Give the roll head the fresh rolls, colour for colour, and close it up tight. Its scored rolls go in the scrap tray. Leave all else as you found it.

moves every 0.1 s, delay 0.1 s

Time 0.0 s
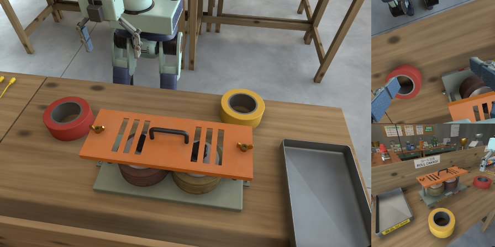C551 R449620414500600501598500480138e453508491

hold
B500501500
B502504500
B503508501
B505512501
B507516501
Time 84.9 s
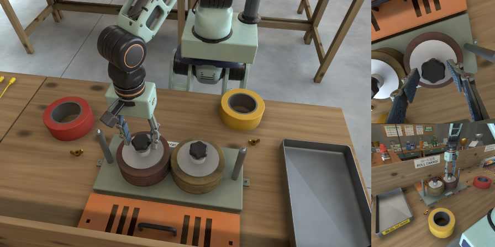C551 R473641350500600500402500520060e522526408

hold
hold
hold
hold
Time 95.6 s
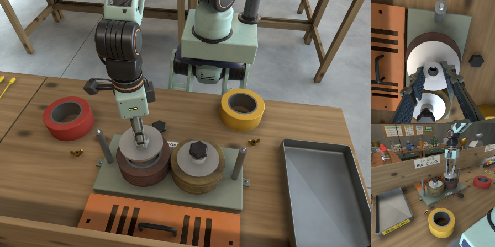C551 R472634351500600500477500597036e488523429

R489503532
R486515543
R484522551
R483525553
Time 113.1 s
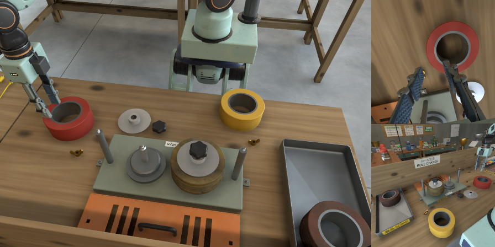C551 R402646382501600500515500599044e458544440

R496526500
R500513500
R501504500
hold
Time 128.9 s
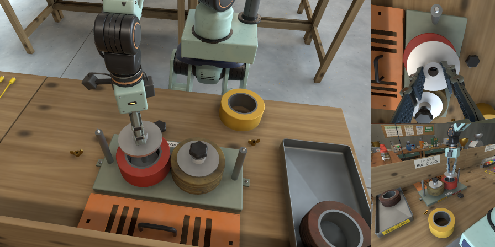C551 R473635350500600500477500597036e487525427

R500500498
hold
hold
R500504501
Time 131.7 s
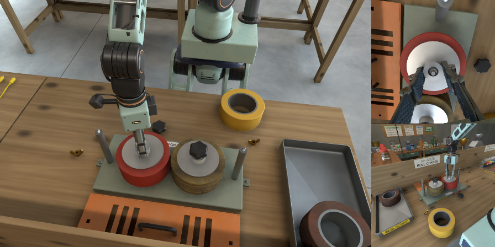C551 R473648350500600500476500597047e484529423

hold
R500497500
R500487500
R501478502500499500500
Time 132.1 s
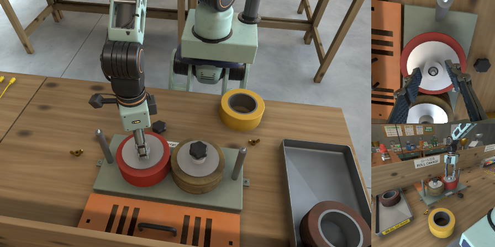C551 R473646350500600500476500597054e485528423

R502476507500497500500
R502480514500495500508
R505491525500492499500
R507503536501489499500
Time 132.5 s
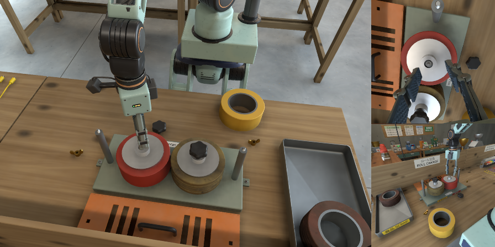C551 R474638356500600499469501595062e488522431

R509514546501484500500
R510522551500480500500
R510528551500479500500
R508532547501480500500
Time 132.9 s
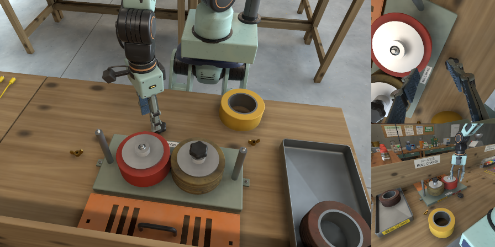C551 R478646377500600499444501583061e491517441

R507536536501482500500
R505536524501486500500
R503530512501492500500
R501523505500496500500
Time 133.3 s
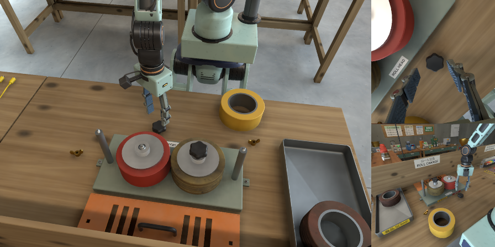C551 R481661389500600500428500570061e486520440

R500512501500498500500
hold
hold
R500501500
R500511500
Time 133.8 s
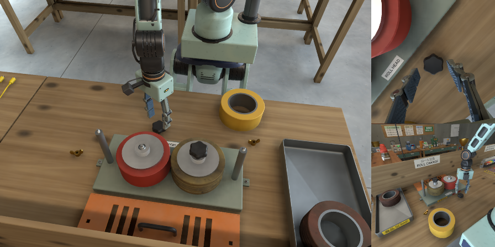C551 R481664389500600500427500568062e485521438

R499521500
R499522500
R500517500
R501510500
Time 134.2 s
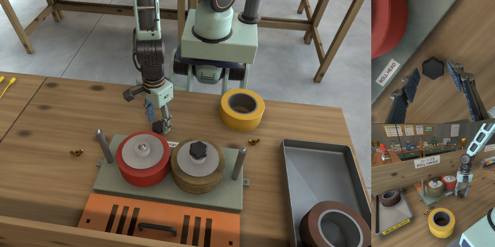C551 R481672389500600500427500568061e481526432

hold
hold
hold
R500500500500500500475
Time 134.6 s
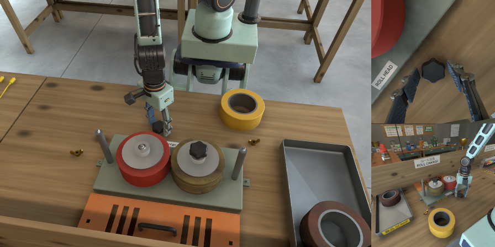C551 R481674389500600500427500568061e481526431

hold
hold
hold
hold
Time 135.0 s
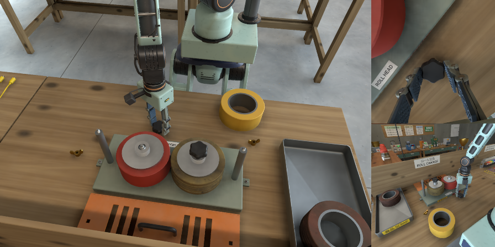C551 R481674389500600500427500568047e481526431

hold
hold
hold
R499489500500499500500
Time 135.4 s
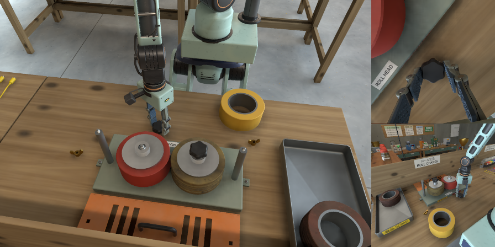C551 R481674389500600500427500568047e481526431

R499477499500497500500
R499462496500493500500
R499451490500488500500
R497447481500483500500
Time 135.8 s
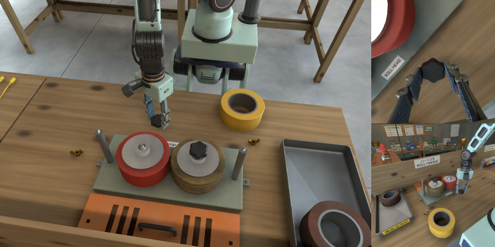C551 R480659387500600500420500560047e486519441

R494450471500480500500
R492458460501479500500
R491466453501479499500
R492477452500483499500
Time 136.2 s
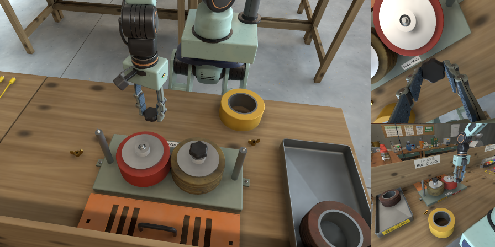C551 R477640371500600501406500534047e484520443

R493487458499487500500e480520480
R494493467499491501500e480520484
R495497477499495500500e486515488
R497499488e494506493
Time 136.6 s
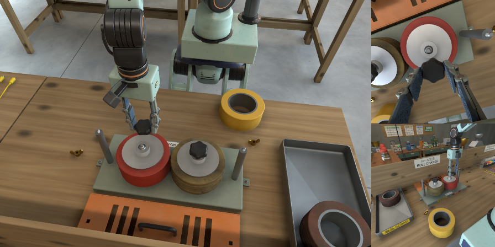C551 R474636357500600501402500520047e477527436

Re499501498
hold
hold
R500501497
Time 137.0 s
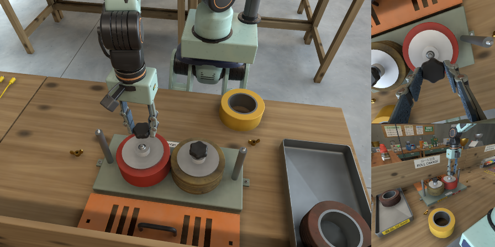C551 R474636356500600500402500520047e476528435

R499502493500500501500
R499503491
R499503490
R499504492
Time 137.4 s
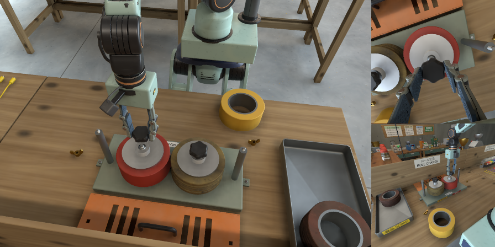C551 R473637352499600500402499520047e476530432

R499504493
R499504496
R499505498
R500504499
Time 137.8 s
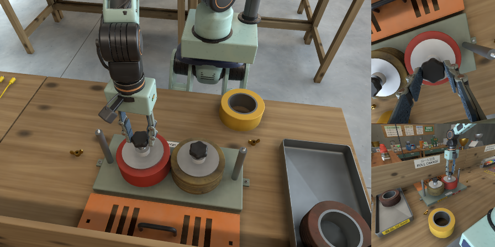C551 R473639350500600500402500520047e475531430

R500504499
R500504500
R500504500
R500504500
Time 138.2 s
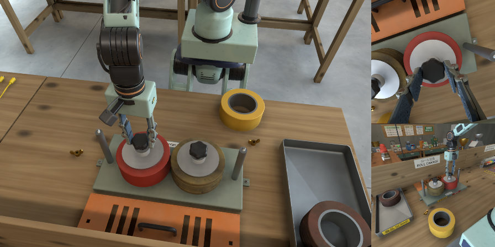C551 R473641350499600500402499520047e475532429

R500503500
R500503500
hold
hold
R500503500500524500500
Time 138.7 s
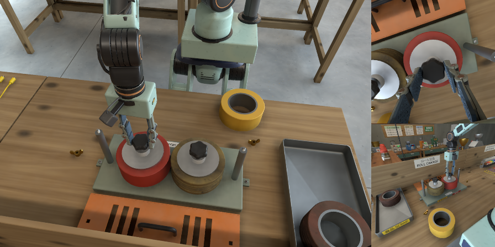C551 R473641350500600500402500520047e474532429

R500503500500549500500
R500503500500558500500
R500503500500559499500
R500503500499559499500
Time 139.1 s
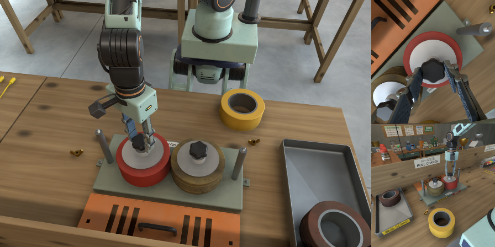C551 R473641350499600500435500576047e481529426

R500503500499559499500
R500503500499559499500
R500502500499560499500
R500502500499559499500e512496496
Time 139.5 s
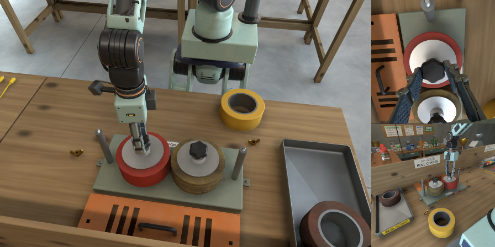C551 R473641350499600501517499599047e489526423

R500502500498560500500
R500502500498559500500
R500502500498559500500
R500502500498559500500
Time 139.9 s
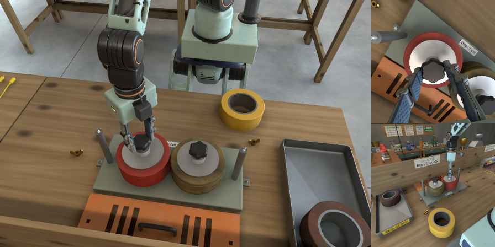C551 R473641350500600501587499550047e495525421

R500502500499559500500
R500502500499559500500
R500502500499559500500
R500502500499559500500
